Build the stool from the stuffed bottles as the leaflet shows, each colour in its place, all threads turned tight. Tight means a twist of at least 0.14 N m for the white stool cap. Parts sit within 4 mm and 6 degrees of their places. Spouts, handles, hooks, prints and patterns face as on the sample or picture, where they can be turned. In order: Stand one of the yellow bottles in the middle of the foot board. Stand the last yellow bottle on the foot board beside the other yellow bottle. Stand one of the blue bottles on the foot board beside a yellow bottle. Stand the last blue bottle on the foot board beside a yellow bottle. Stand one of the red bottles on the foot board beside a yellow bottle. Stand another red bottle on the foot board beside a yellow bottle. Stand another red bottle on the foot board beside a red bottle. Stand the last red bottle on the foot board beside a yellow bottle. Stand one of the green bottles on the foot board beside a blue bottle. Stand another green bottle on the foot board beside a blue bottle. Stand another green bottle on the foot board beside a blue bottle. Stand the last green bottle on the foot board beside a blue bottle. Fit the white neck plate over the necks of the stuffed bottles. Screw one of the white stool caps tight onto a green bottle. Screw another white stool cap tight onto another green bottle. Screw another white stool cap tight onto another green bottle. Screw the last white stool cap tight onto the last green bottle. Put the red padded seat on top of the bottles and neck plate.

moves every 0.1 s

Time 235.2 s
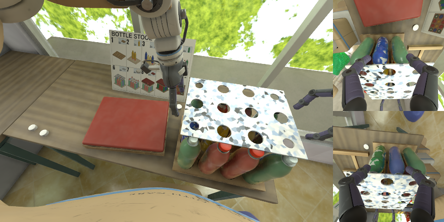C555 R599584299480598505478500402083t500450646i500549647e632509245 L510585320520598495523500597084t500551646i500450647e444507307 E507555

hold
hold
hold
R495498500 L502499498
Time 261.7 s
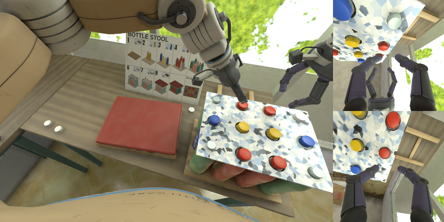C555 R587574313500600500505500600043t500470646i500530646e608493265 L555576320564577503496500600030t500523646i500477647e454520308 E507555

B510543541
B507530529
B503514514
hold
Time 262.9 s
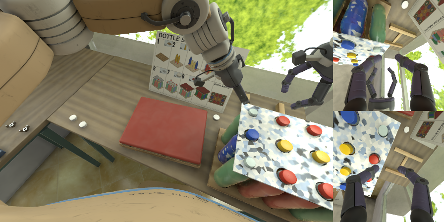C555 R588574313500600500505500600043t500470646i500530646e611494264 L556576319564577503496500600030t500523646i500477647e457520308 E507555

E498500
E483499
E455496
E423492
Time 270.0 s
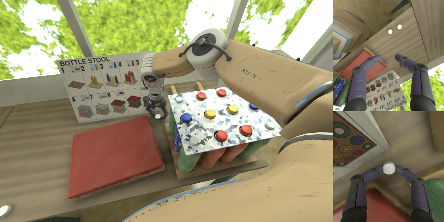C552 R490643355500600500593500463024t500481645i500521646e528544326 L376565256490599511407487535030t500523646i500477647e376495196 E473551

R502488499
R502478499
R502469499
R502460499
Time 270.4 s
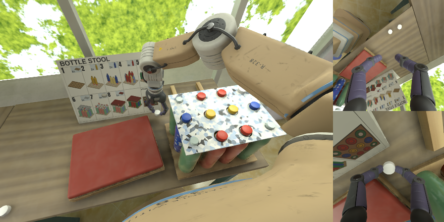C552 R490632355500600500593500463024t500481645i500521646e531537328 L376565256490599511407487535030t500523646i500477647e376495196 E473551

R502455499
R502453499
R502454499
R502460498
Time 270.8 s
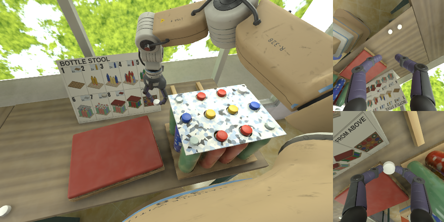C552 R490612355500600500593501463024t500481645i500521646e534524328 L376565256490599511407487535030t500523646i500477647e376495196 E473551

R502465499
R502476499
R501485499
R502492499
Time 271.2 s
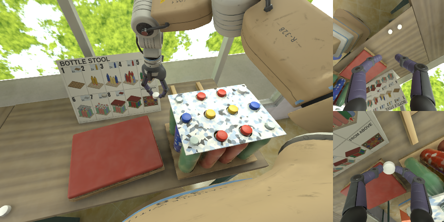C552 R490603355500600500593500463024t500481645i500521646e534517327 L376565256490599511407487535030t500523646i500477647e376495196 E473551

R502497499
hold
hold
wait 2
R502495499e497501500 L502494500e501495502
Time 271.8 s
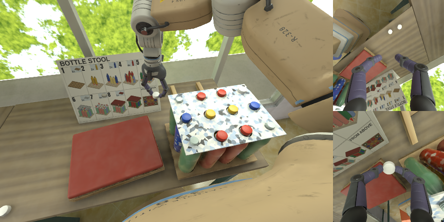C552 R490603355500600500593500463024t500481645i500521646e534517327 L376565256490599511407487535030t500523646i500477647e376496196 E473551

R502487499e497495500 L502487500e501488502
R502480499e497487499 L502480499e500482502
R502475499e496482498 L502474499e501478502
R502476499e496482498 L501475499e501478503
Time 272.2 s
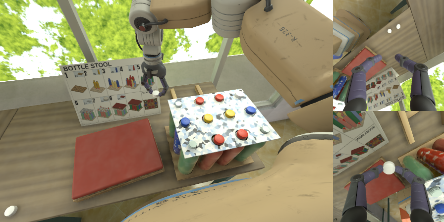C552 R489601356500600500593500463024t500481645i500521646e534519327 L376564257490599511407487535030t500523646i500477647e377496196 E473551

R502478499e496482498 L501477499e501479503
R502480499e496483498 L502479500e500480503
R502480499e496484499 L502480500e500480503
R502480499e496484499 L502480499e500480502
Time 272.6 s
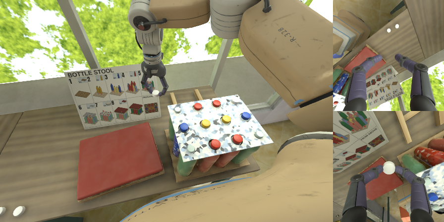C552 R489601356500600500593500463024t500481645i500521646e534519327 L375564257490599511407487535030t500523646i500477647e377496196 E473551

R502479498e496483499 L502479499e500480502
R502481498e496484499 L502480499e499481503
R502485499e496487500 L502485499e498483503
L501492500e498490503
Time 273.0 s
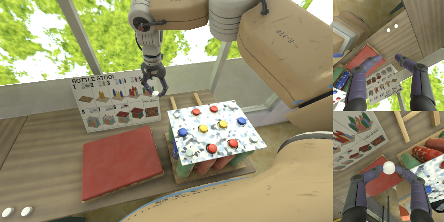C551 R489603356500600500593500463024t500481645i500521646e534520327 L375565257490599511407487535030t500523646i500477647e376496196 E473551

hold
L502498499
hold
hold
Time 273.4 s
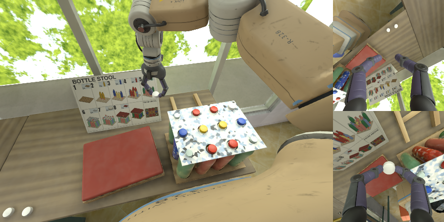C552 R489603356500600500593500463024t500481645i500521646e534520328 L375565257490599511407487535030t500523646i500477647e376495196 E473551

hold
B500499494
B499496483
B497493469
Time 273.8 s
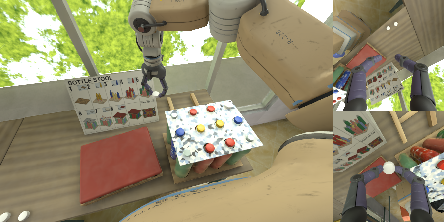C551 R490603356500600500593500463024t500481645i500521646e533520328 L376566257490599511407487535030t500523646i500477647e377495195 E473551

B496491457
B495489447
B494487438
B493485432
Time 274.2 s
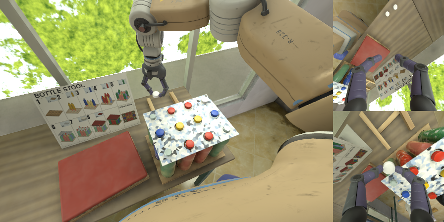C552 R490603356500600500593500463024t500481645i500521646e531520328 L376565257490599511407487535030t500523646i500477647e376495193 E473551

B493484426
B493484425
B493485428
B494486431
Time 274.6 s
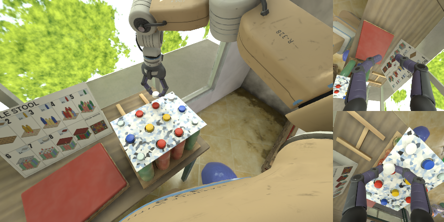C552 R489603356500600500593500463024t500481645i500521646e530520328 L375565257490599511407487535030t500523646i500477647e376495192 E473551

B494486435
B495488443
B496490453
B497492465
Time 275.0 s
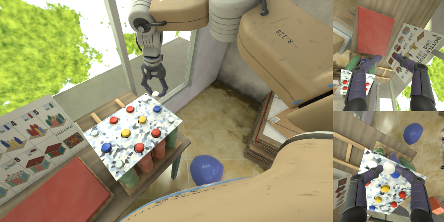C552 R489603356500600500593500463024t500481645i500521646e531520328 L375565257490599511407487535030t500523646i500477647e376495194 E473551

B498495478
hold
hold
hold
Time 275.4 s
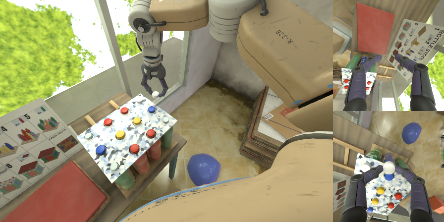C552 R489603356500600500593500463024t500481645i500521646e534520328 L375565257490599511407487535030t500523646i500477647e376495196 E473551

hold
hold
hold
R504499495500493500500 L507501502501500500500
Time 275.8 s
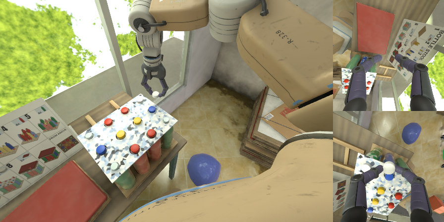C552 R489603356500600500594500465024t500481645i500521646e534520328 L376565257490599511407487535030t500523646i500477647e376495196 E473551

R506500490500484500500e506491500 L514504505502501499500
R509501483500472500500 L525508510503501497500
R512501477500461500500 L535512515505501496500
R514501475500456501500 L541515519506502496500
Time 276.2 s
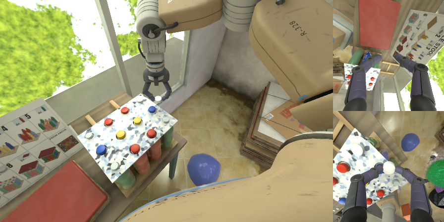C552 R493604348500600500599500512024t500481645i500521646e540515328 L387570263494598517407488535030t500523646i500477647e376496199 E473551

R514502473500454501500 L545517521507503495500e500501519
R514502473499454500500e513495502 L546517522507503494500e501500522
R513502473499453499500 L546517522508502494500e502501527
R512501475500455500500 L546517521508502495500e503502531
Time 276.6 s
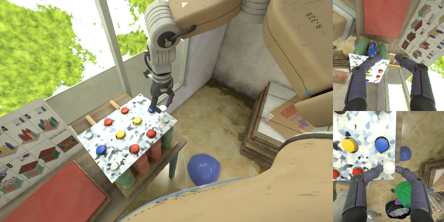C552 R498605337500600501567500574024t500481645i500521646e546512329 L407579273502596526408491538030t500523646i500477647e376496209 E473551

R512501476500458500500 L546517521507502495500e506503535
R510501481499468500500 L547518522507502494500e509504539
R507500488499480500500 L547518522508502494500e511506541
R504500494499490500500 L547518523508502494500e513509543
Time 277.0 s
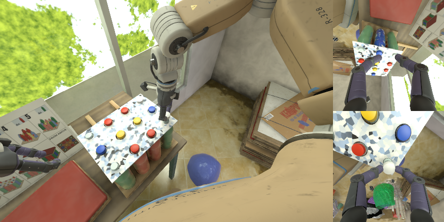C552 R501606330500600500531500595024t500481645i500521646e549509329 L427587282510593536408495540030t500523646i500477647e381497226 E473551

L546518522508503495500e516512543
L546517521508503495500e520514543
R501498499 L547518521508502495500e522517543
L545517522508502495500e524521540
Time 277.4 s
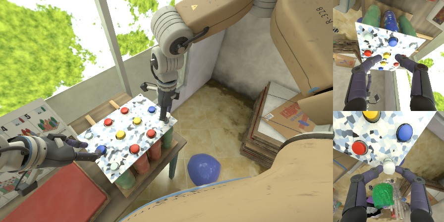C552 R501606329500600500530500595024t500481645i500521646e549509328 L447595292518588544410497542030t500523646i500477647e390502245 E473551

L545518522508502495500e525524538
L545518521508502495500e525526534
L545518521508502495500e527529531
L542517520507502495500e525529525
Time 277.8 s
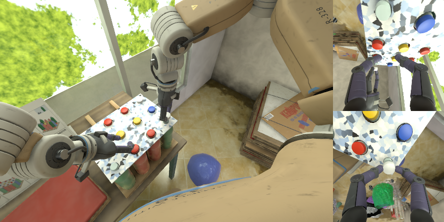C552 R501606329500600500530500595024t500481645i500521646e549509328 L467604302526581552411499545030t500523646i500477647e403512260 E473551

L537515518507502496500
L527510512505501497500
L515505506503500499500
L507502502502500499500
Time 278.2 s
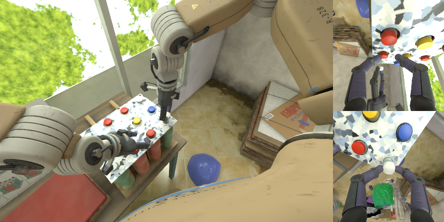C552 R501606329500600500530501595024t500481645i500521646e549509328 L477608306529577556411500546030t500523646i500477647e411520266 E473551

L502500500
hold
hold
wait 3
R499499498 L500498499
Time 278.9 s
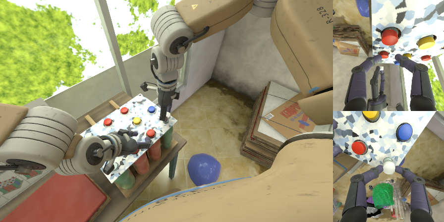C552 R501606329500600500530501595024t500481645i500521646e549509328 L478608307530577557411500546030t500523646i500477647e411521267 E473551

hold
R499498499
hold
hold
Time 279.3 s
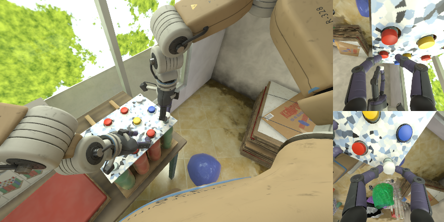C552 R501606329500600499530501595024t500481645i500521646e549509328 L478608307530577557411500546030t500523646i500477647e411521267 E473551

R500500498501494500500 L500504498
R500501498501487500500 L500510498
R500503498500478500500 L499511498
R500504498500470500500 L499509498
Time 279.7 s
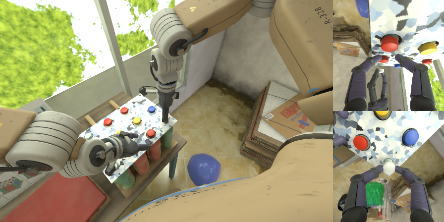C552 R501607329500600500504500600024t500481645i500521646e548509328 L477612307530577557411500546030t500523646i500477647e411525267 E473551

R500504498500471500500 L499506498
R500503498500478500500 L500504498
R500504499500488500500 L500504498
R500506499500496500500
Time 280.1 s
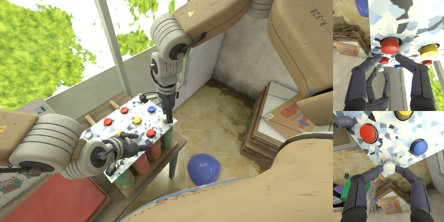C552 R500610329500600500477500597024t500481645i500521646e547509328 L477613307530576558411500546030t500523646i500477646e410526268 E473551

R500506499
R500504499
R500502499 Lt500501501
hold
hold
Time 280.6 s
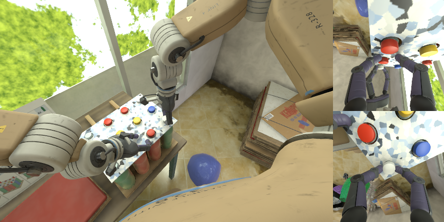C552 R500612329500600500477500597024t500481645i500521645e546511329 L477613307530576558411500546030t500523646i500477646e410526268 E473551

Li500501501
R500500499500512500500t500520492i500471487 L500505498
R500500499500534500500i500470487
R500500499500548500500 L500506497t500501501
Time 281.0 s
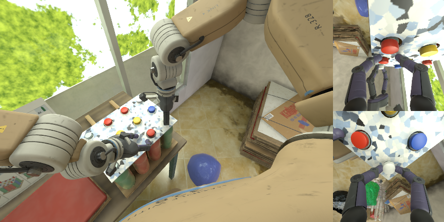C551 R500612330500600500510500600023t500481645i500521645e547512330 L477613307530576558411500546030t500523646i500477647e410526268 E473551

R500500499500553500500 L500507497
R500500500500553500500
R500501500500554500500e501508503
R500500500500555500500
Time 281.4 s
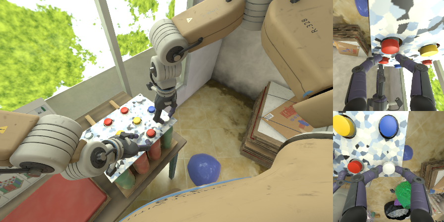C551 R500612330500600500578500563023t500480646i500520645e547516331 L477613307530576558411500546030t500524646i500477647e410527268 E473551

R500500500500554500500
R500501500500554500500
R501501500500554500500
R501500500500554500500e501507502
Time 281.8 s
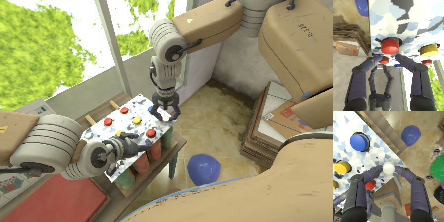C551 R500612330499600500599501487023t500480646i500520645e548520332 L477613308530576558411500546030t500524646i500477647e410527268 E473551

R501500500500554500500
R501501500500554500500e500500500
R501501500500553500500
R502500500500554500500e501504501
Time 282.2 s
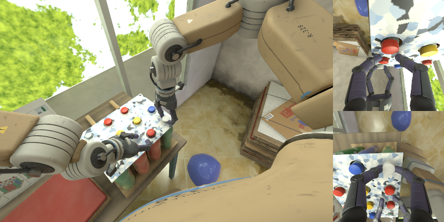C551 R500612330499600500560500420023t500480646i500520645e549520333 L478613307530576558411500546030t500524646i500477647e410527268 E473551

R502500500500554500500e498499499
R502501500500555500500
R502501500500554500500e501503501
R502500500500553500500e498498499
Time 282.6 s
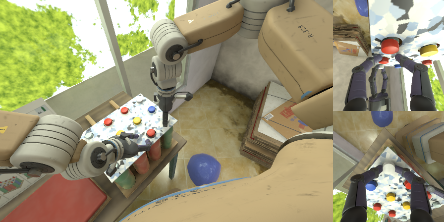C551 R500612330499600500483500401023t500481646i500521645e549521333 L478613307530576558411500546030t500524646i500477647e410527268 E473551

R502500499500554499500
R502501499499554500500e501504501
R502501499499554500500e500500500
R502500499500554500500
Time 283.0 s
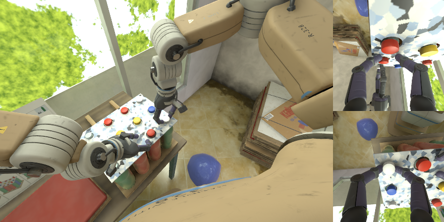C551 R500612330499600500417499444023t500481646i500521645e549520333 L478613307530576558411500546030t500524646i500477647e410527268 E473551

R501501498500554499500e499504501 Li500499500
R501501498500554500500e498498499
R501500498500554500500
R501500498499554500500e500505501
